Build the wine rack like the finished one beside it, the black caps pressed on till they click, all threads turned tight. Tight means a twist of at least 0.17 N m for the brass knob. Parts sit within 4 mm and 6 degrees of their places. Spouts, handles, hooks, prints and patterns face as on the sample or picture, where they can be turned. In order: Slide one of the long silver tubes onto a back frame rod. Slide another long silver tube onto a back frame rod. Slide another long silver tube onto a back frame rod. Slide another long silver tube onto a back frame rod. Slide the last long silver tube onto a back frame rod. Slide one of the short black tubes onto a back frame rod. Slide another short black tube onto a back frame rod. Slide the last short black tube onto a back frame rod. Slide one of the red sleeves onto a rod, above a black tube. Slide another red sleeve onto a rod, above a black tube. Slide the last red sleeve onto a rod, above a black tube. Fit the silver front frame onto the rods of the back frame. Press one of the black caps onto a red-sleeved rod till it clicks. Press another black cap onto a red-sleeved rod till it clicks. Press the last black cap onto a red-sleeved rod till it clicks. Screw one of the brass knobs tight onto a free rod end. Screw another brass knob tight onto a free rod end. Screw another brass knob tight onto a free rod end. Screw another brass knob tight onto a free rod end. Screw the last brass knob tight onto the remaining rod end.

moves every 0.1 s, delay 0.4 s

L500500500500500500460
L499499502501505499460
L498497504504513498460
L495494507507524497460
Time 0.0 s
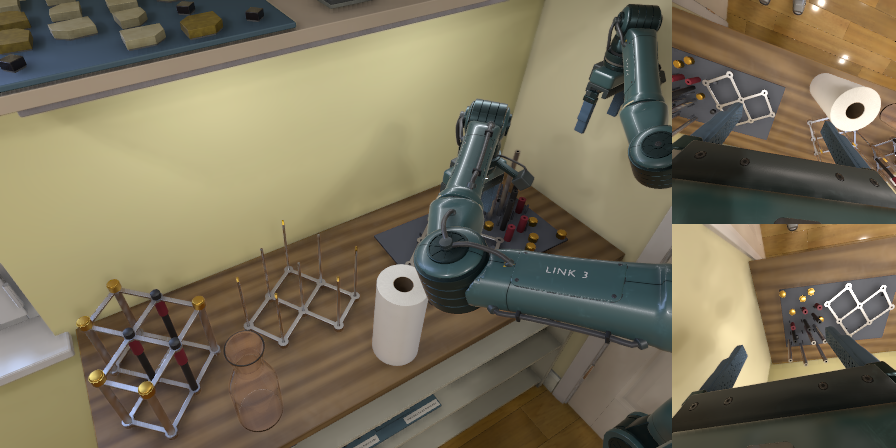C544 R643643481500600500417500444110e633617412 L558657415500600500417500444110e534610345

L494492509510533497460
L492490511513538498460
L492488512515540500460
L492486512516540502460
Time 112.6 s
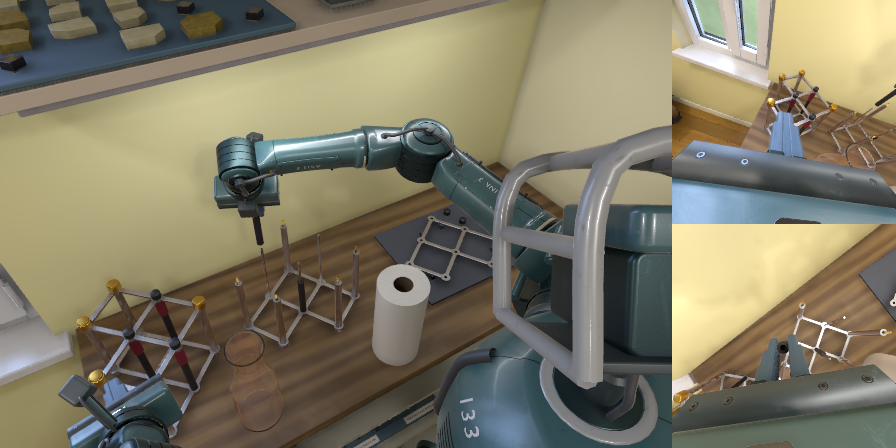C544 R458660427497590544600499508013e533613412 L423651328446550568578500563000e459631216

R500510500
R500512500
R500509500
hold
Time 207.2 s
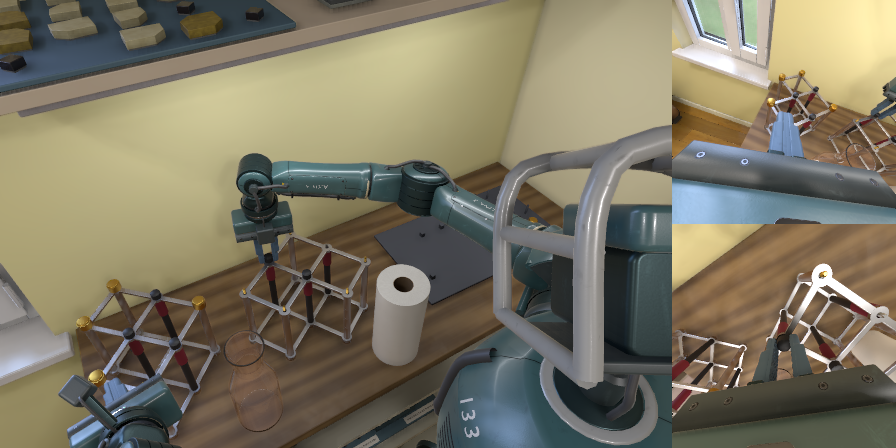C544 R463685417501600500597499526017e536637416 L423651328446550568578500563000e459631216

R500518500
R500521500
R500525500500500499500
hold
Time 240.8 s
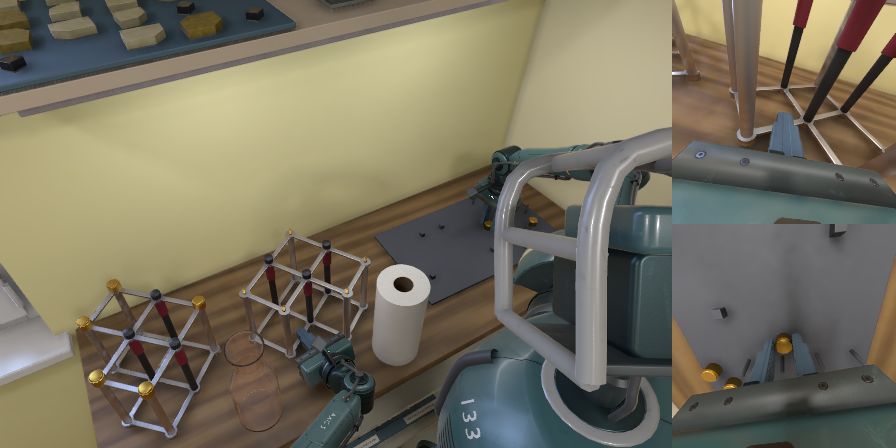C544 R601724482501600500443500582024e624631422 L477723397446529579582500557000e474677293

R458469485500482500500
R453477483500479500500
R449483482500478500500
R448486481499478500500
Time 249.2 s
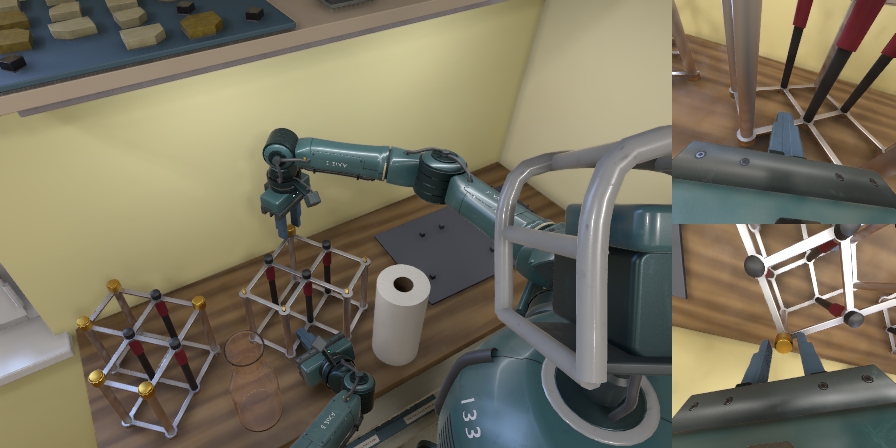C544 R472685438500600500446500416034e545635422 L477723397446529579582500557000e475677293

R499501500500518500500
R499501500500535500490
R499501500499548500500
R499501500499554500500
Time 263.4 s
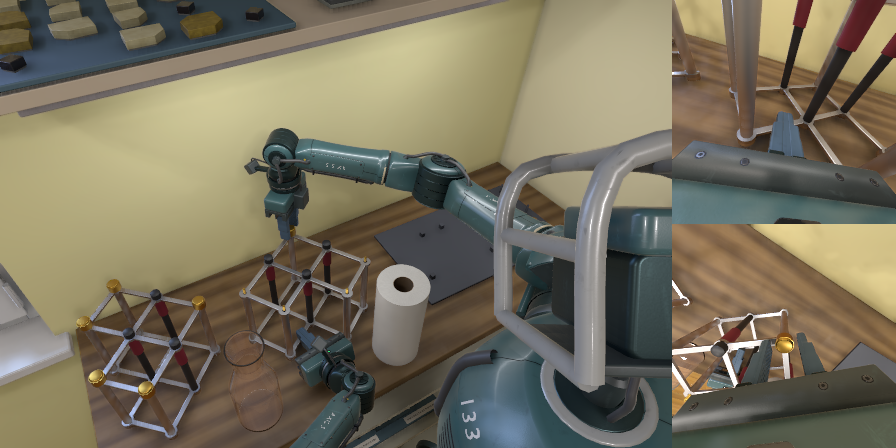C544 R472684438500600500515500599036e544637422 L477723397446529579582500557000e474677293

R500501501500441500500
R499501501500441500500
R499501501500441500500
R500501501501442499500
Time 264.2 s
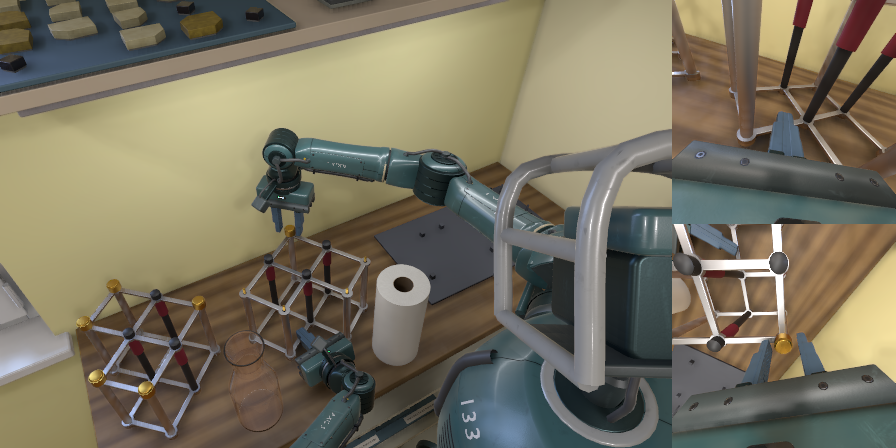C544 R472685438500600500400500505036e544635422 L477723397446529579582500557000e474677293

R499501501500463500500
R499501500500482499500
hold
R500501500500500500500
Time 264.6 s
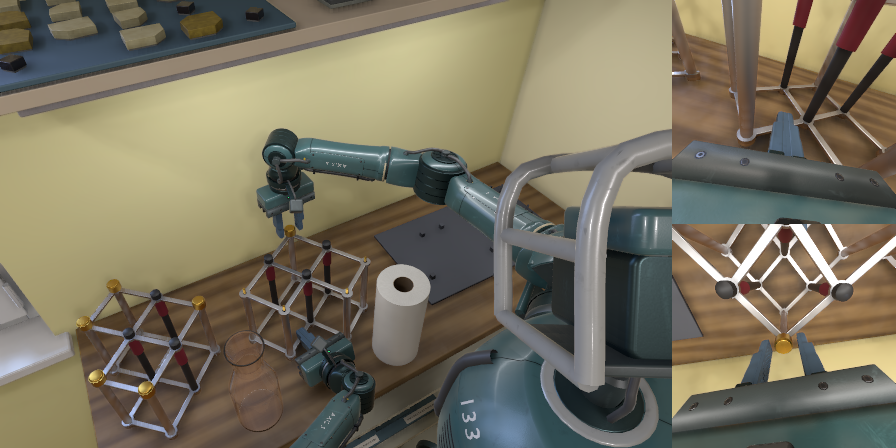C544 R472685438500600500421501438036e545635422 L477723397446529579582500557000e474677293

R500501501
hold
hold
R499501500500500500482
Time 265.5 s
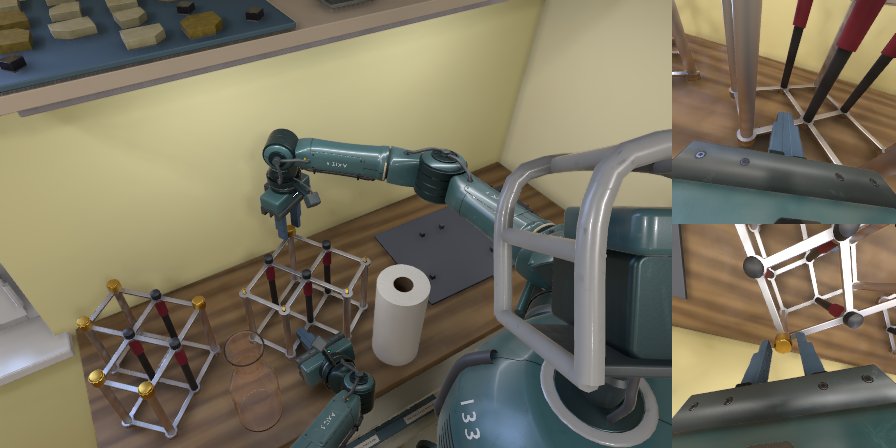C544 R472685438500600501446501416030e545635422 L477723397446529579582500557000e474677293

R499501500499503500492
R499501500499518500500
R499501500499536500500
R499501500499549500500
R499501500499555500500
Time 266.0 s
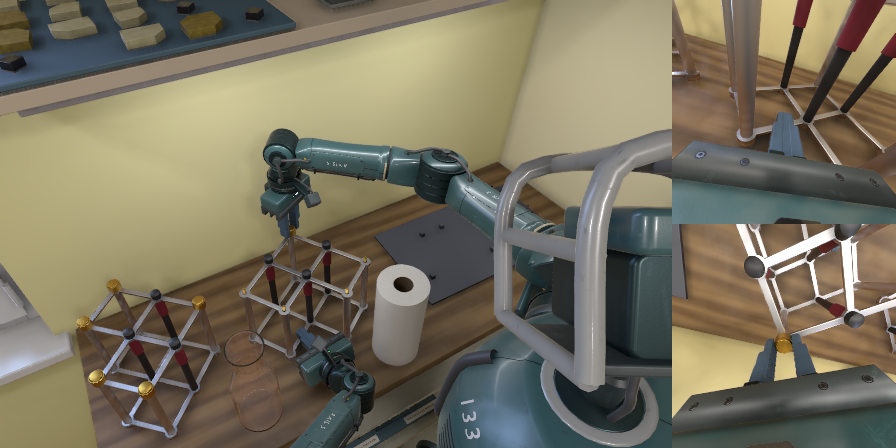C544 R472685438500600501445501417023e545635422 L477723397446529579582500557000e474677293

R499501500499558501500
R499501500499559501500
R499501500499559501500
R499501500500559501500
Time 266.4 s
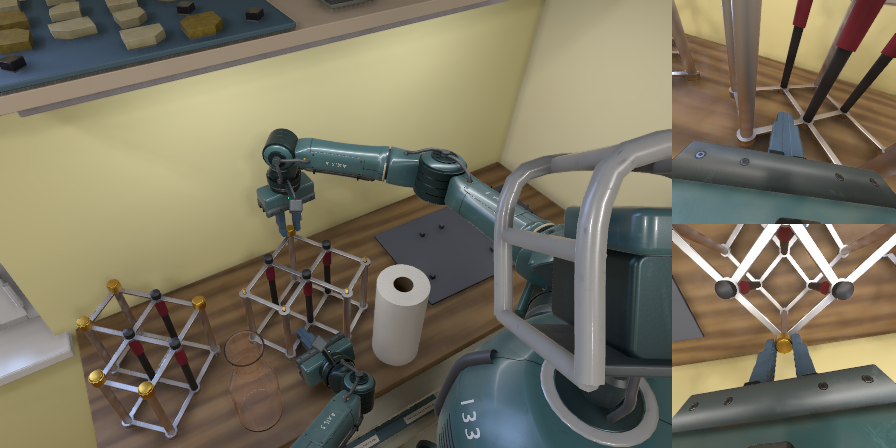C544 R472685438501600501410501455023e544635422 L477723397446529579582500557000e474677293

R499501500500559501500
R499501500500559501500
R499501500500559501500
R499501500500558501500
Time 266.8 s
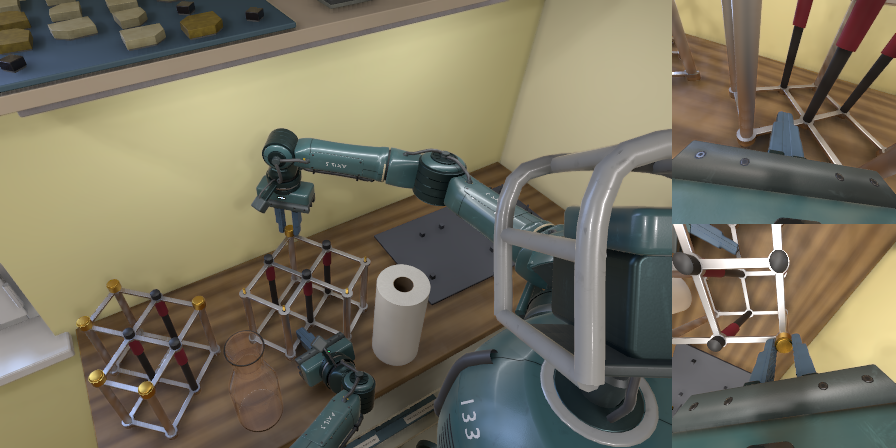C544 R472685438501600500411501546023e544636422 L477723397446529579582500557000e474677293

R499501500500553501500e500505500
R499501500500546501500
R499501500500529501500
hold
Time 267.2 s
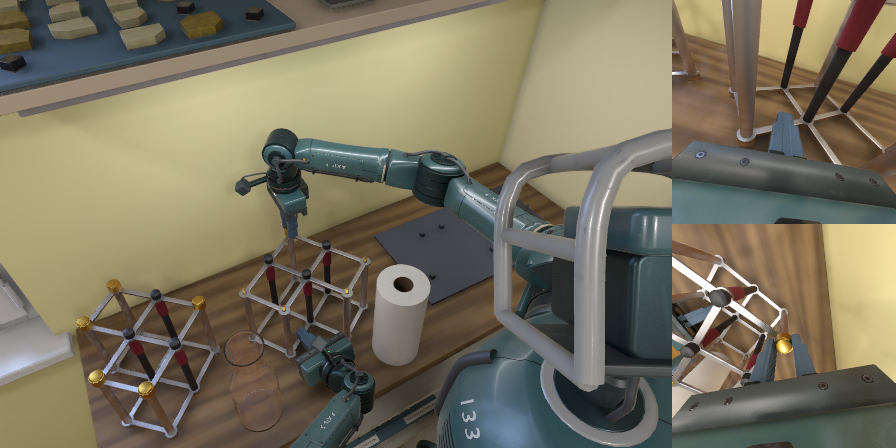C544 R473685438501600500475500597023e544636422 L477723397446529579582500557000e474677293

hold
R499501500500500500500
hold
R499501500500503500500
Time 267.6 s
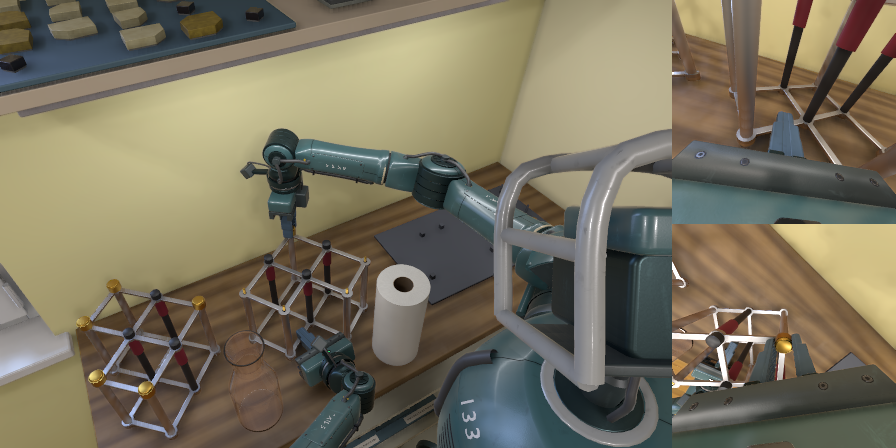C544 R472685438501600500518499598023e544638422 L477723397446529579582500557000e474677293

R499501500500521500500
R499501500500538500500
R499501500500531500500
hold
hold
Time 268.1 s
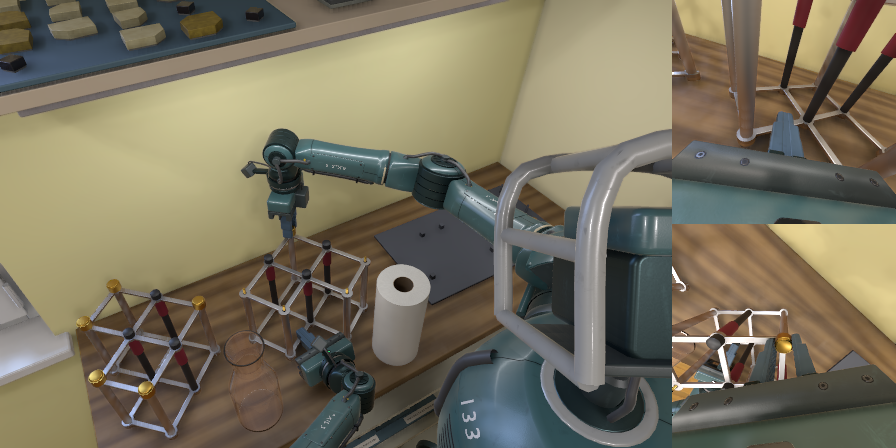C544 R472685438501600501529499596023e544638422 L477723397446529579582500557000e474677293

hold
R499500500500500500513
hold
hold
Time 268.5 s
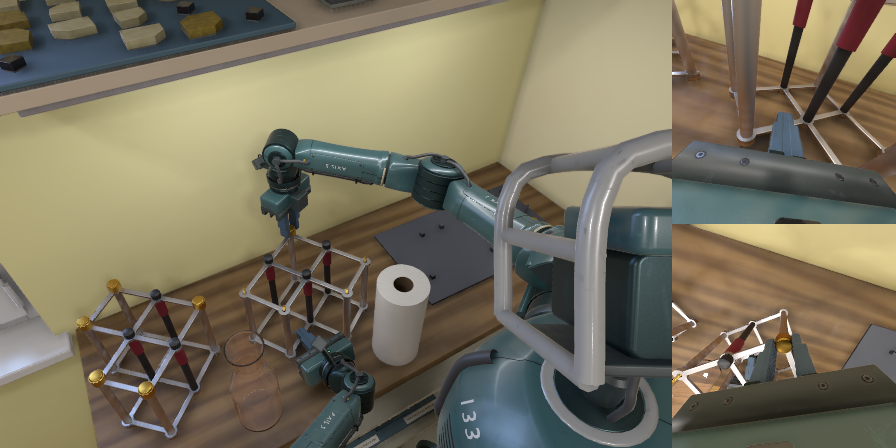C544 R472685438501600501554499584023e544638422 L477723397446529579582500557000e474677293

hold
R500501501500491500500
R499501501500474500500
R499501501500458500500
R499501501500448500500
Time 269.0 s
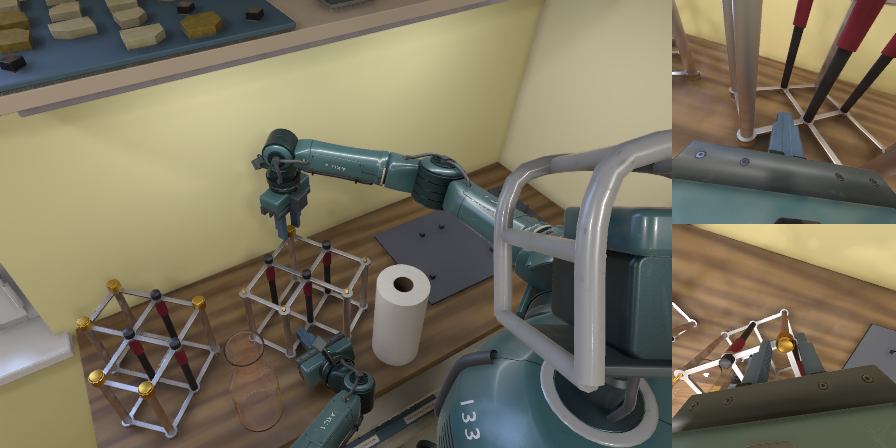C544 R472684438501600501554499584036e544638422 L477723397446529579582500557000e474677293

R500501501500443499500
R500501501500441499500
R499501500500441500500
R499501501500442500500
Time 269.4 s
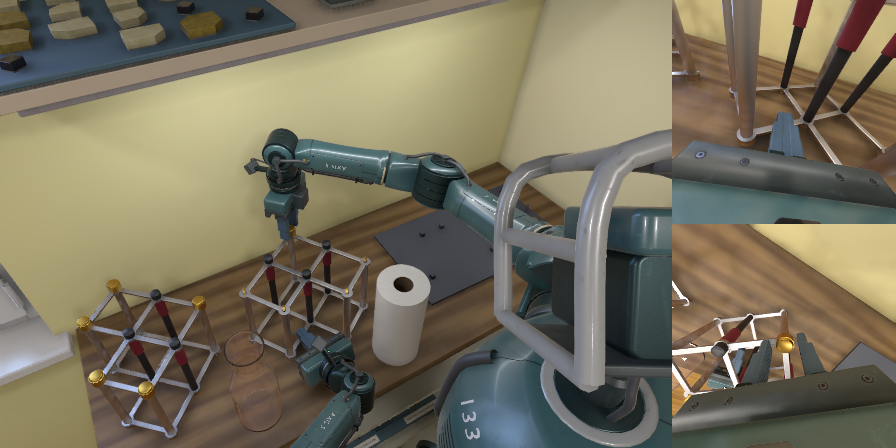C544 R472684438500600501515499599036e544637422 L477723397446529579582500557000e474677293

R500501501500442500500
R500501501500441499500
R500501501500441499500
R499501500500441499500
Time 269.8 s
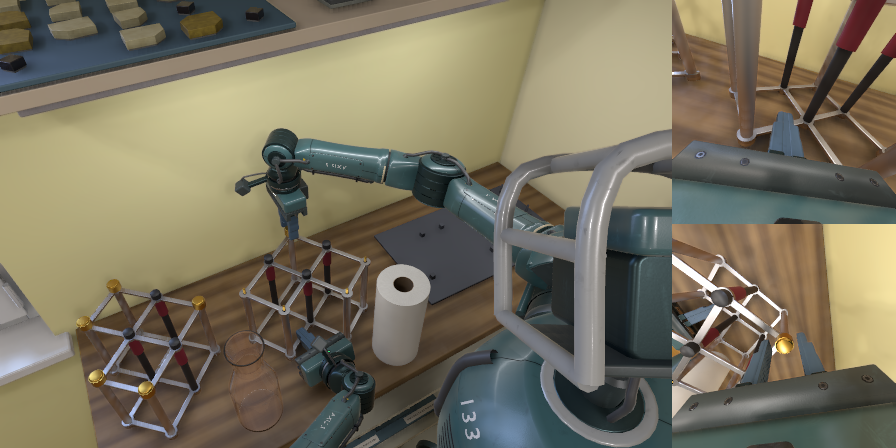C544 R472685438500600500437500578036e544636422 L477723397446529579582500557000e474677293

R499501500500441500500
R499501500500441500500
R500501501500445500500
R500501501500450500500
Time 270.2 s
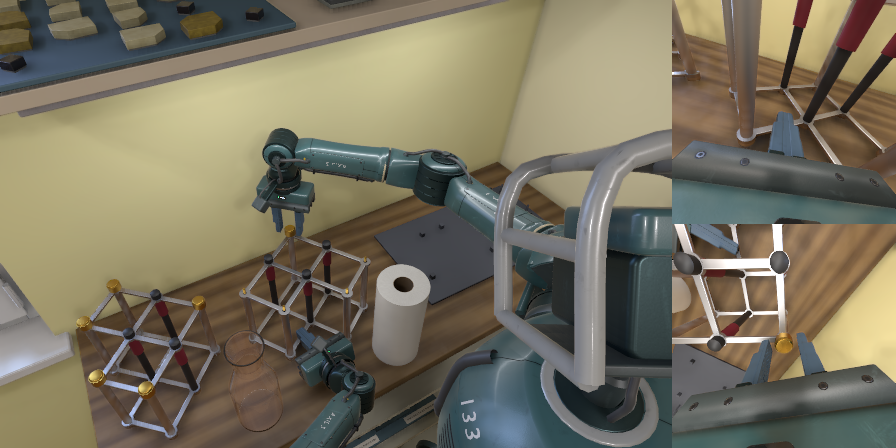C544 R472685438501600500400501506036e544635422 L477723397446529579582500557000e474677293

R499501501500463500500
R499501501500481500500
hold
hold
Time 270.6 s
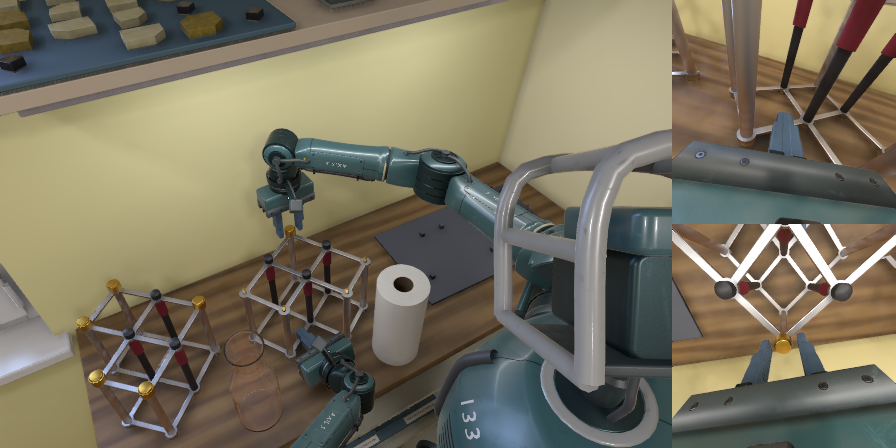C544 R472685438500600500427500432036e545635422 L477723397446529579582500557000e474677293

hold
R499501500500501499482
hold
R499501500500500500500
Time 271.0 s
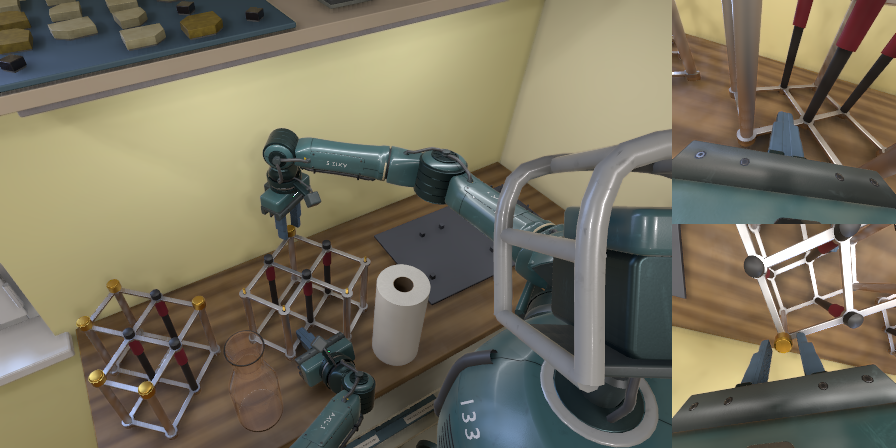C544 R472685438500600500446500416036e545635422 L477723397446529579582500557000e474677293

hold
R499501500
hold
R499501500500510500492
R499501500500527500500
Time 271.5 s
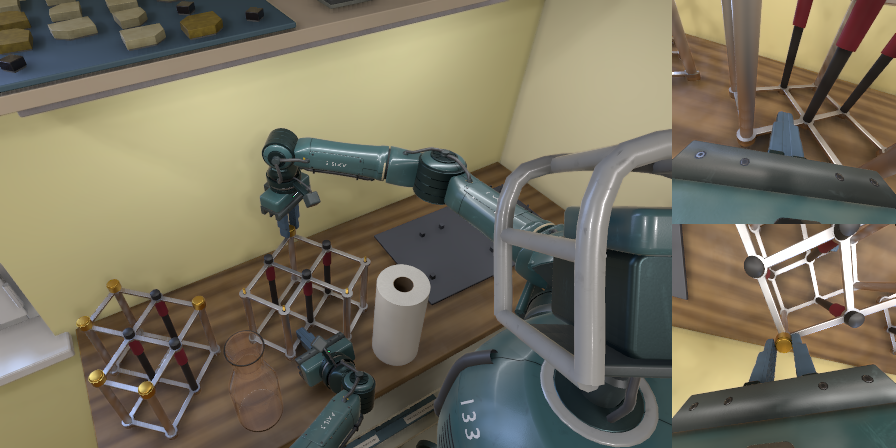C544 R472685438501600500446501416023e544635422 L477723397446529579582500557000e474677293

R499501500500543500500
R499501500500553501500
R499501500500557501500
R499501500499559501500
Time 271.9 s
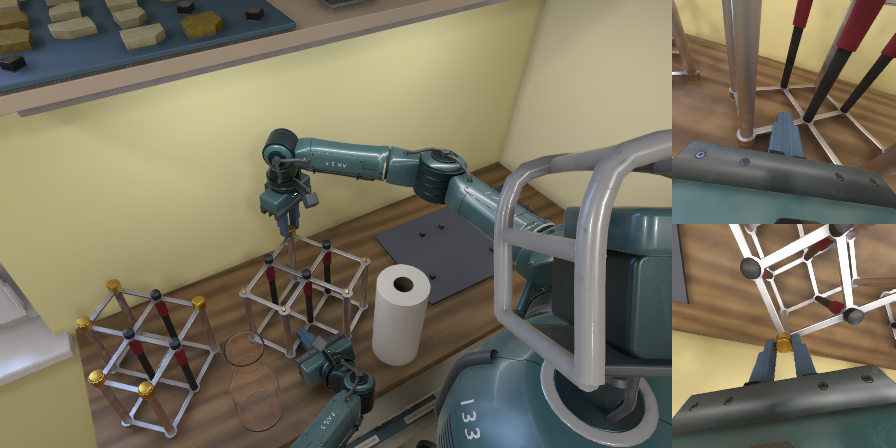C544 R472685438501600500433501426023e544635422 L477723397446529579582500557000e474677293

R499501500499559501500
R499501499499559501500
R499501499500558501500
R499501500500559501500
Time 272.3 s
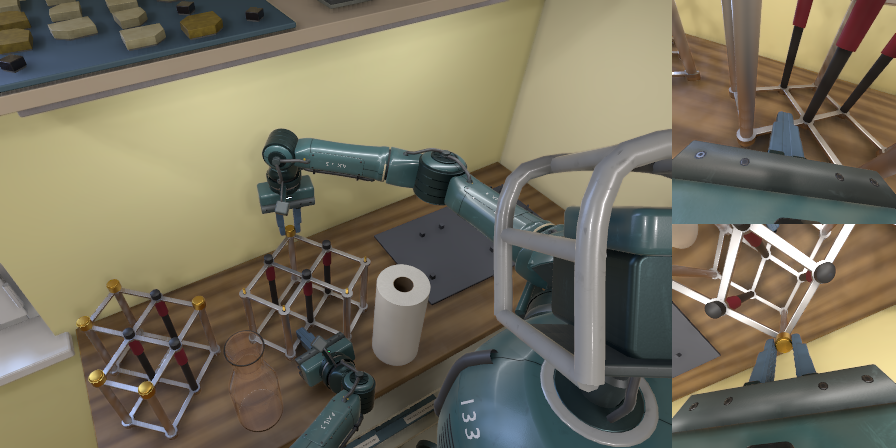C544 R472685438501600501400501495023e544635422 L477723397446529579582500557000e474677293

R499501500500559501500
R499500500500559501500
R499500500500556501500
R499500500500551501500
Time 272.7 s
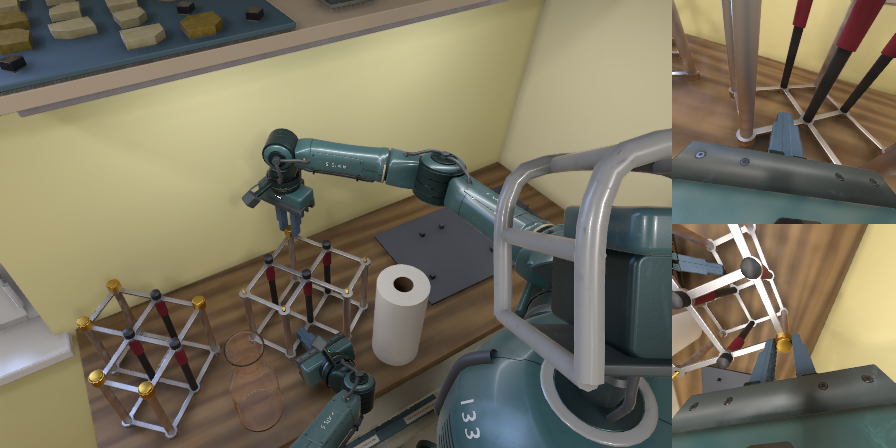C544 R473685438501600501430500571023e544636422 L477723397446529579582500557000e474677293

R499500500500537501500
R499500500500519501500
hold
hold
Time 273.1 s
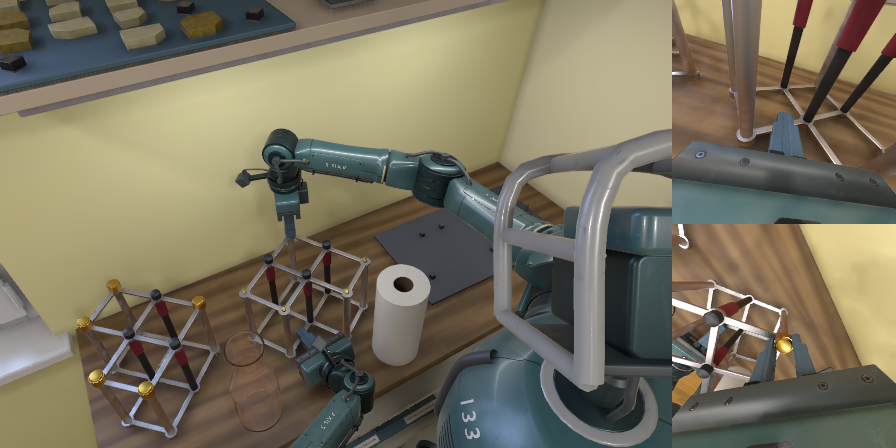C544 R473685438501600500501500600023e544637422 L477723397446529579582500557000e474677293

hold
R499500500500521500500
R499500500499540500500
R499500500499532500500e499505498
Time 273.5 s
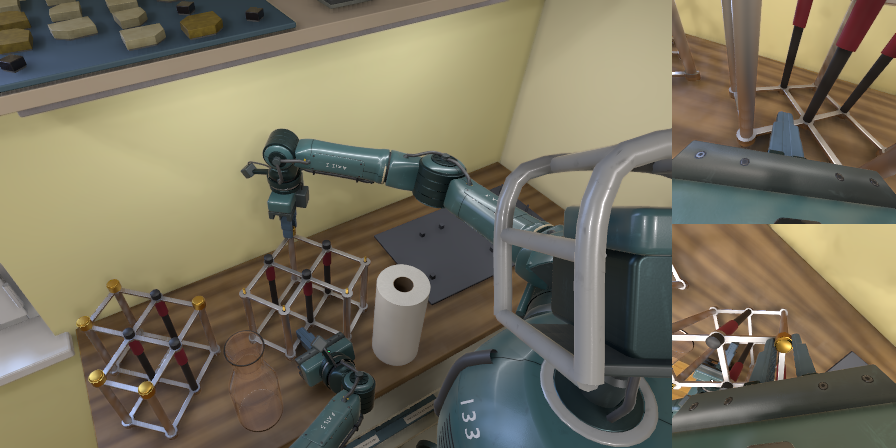C544 R473685438501600501518499598023e544637422 L477723397446529579582500557000e474677293

R499500500500513500500
hold
hold
R499500500500500500513
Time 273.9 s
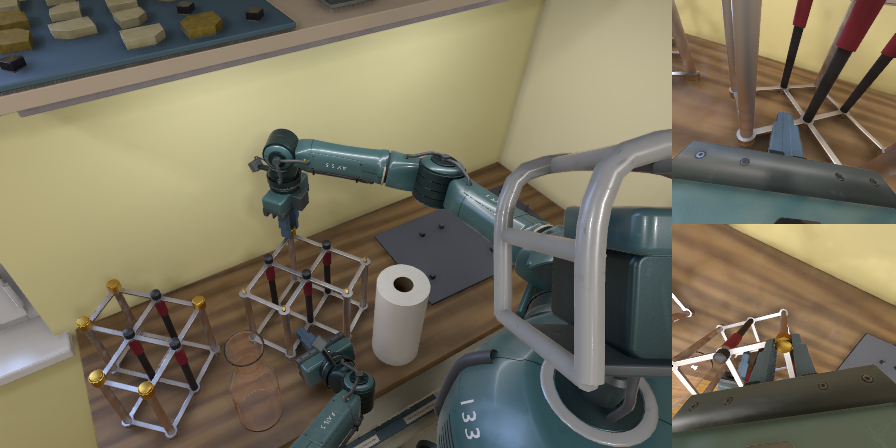C544 R473685438501600500552499585023e544638422 L477723397445529578582500557000e474677293

hold
hold
hold
R499502501500497500500
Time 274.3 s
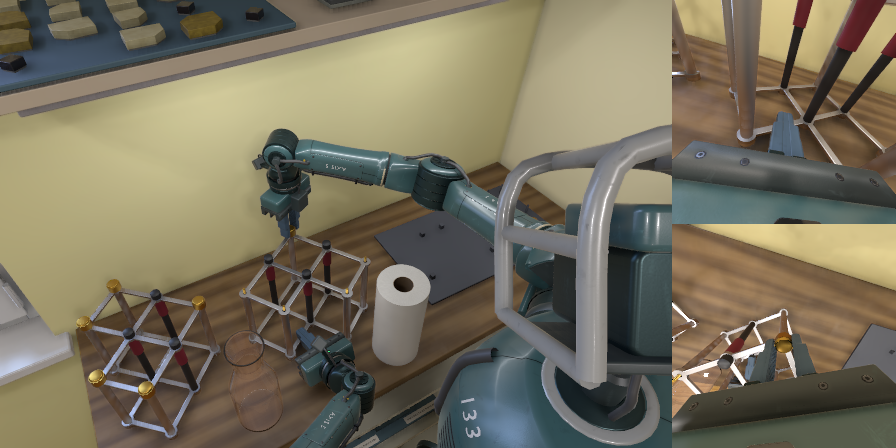C544 R473685438501600500554499584023e544638421 L477723397445529579582500557000e475677293

R499502501500482500500
R500501501500465500500
R500500501500452500500
R500501501500445499500
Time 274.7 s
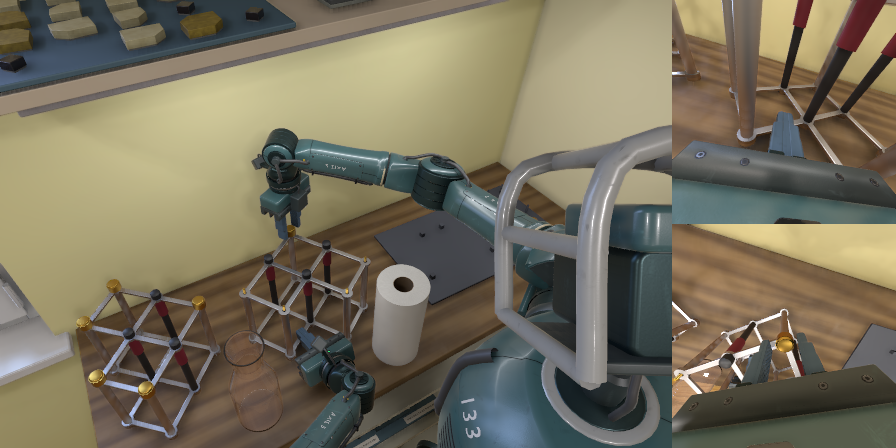C544 R472684438501600501553499585036e544638421 L477723397446529579582500557000e474677293

R499501501500442499500
R499501500500442500500
R500501500500441500500
R500501501500442500500
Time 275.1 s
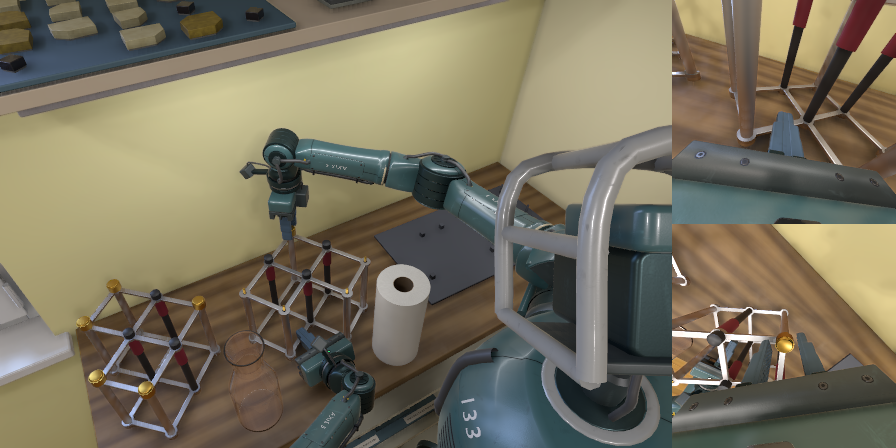C544 R472684438500600500504500600036e544638422 L477723397446529579582500557000e475677293

R499501501500441499500
R499501501500441499500
R499501501500441500500
R500501501500442500500
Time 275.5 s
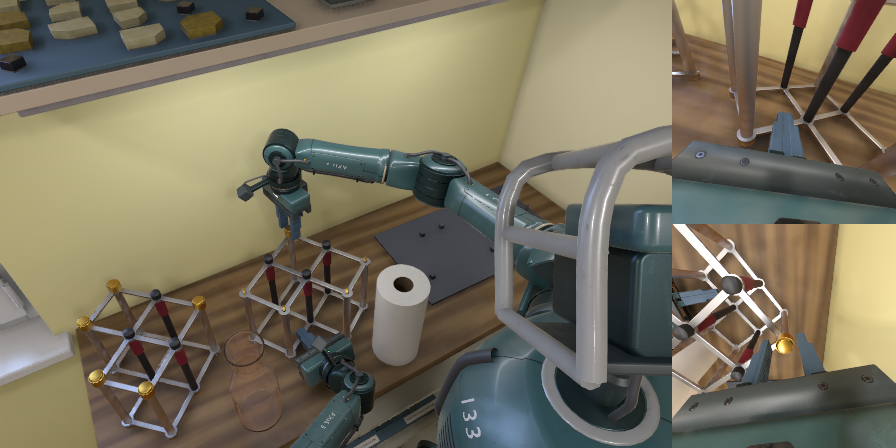C544 R472684438500600500422500563036e545636422 L477723397446529579582500557000e475677293

R500501501500441500500
R499501500500442499500
R499501501500448499500
R499501500500455500500
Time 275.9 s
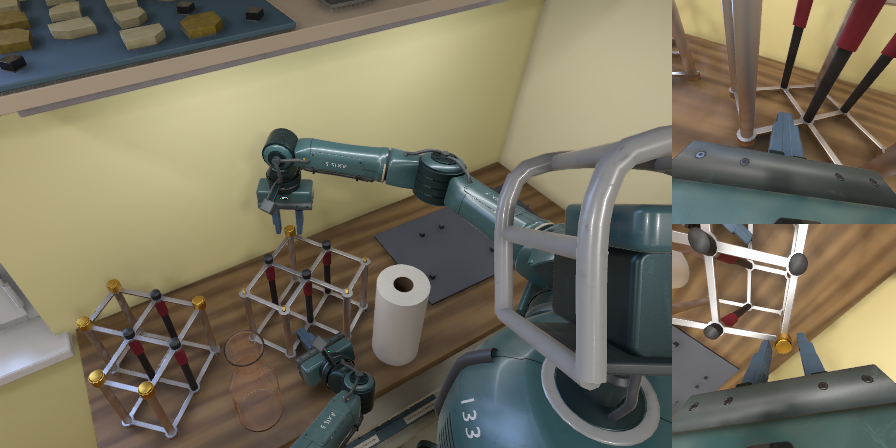C544 R472685438500600500401500484036e545635422 L477723397446529579582500557000e475677293

R500501501500473500500
R500501501500489500500
hold
hold
